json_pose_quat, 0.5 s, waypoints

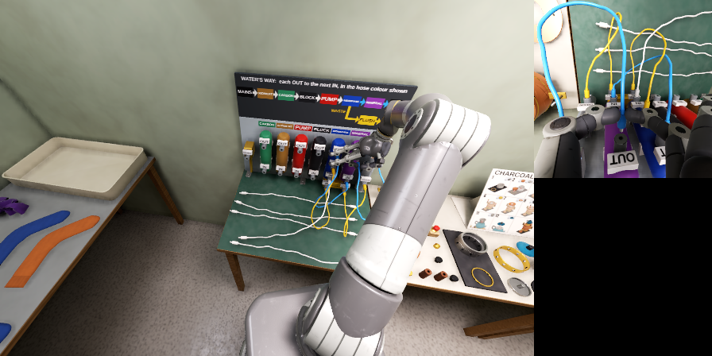R 615 -340 1047, 9 16 -98, 29 94 18, 5, tips 0 -16 157, 30 125 157, 0 13 159, -30 124 158. Base. Head -8 48. Camera 18 145 1712, 66 -9 -74, -14 -99 0
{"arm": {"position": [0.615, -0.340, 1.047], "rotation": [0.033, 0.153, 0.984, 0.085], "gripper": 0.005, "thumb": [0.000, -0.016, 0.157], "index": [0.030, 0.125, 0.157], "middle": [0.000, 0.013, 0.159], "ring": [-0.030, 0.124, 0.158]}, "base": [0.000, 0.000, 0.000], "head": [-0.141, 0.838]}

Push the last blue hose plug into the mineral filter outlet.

{"arm": {"position": [0.631, -0.344, 1.048], "rotation": [0.033, 0.152, 0.984, 0.081], "gripper": 0.000, "thumb": [0.000, 0.002, 0.145], "index": [0.030, 0.127, 0.156], "middle": [0.000, -0.017, 0.137], "ring": [-0.030, 0.126, 0.156]}}
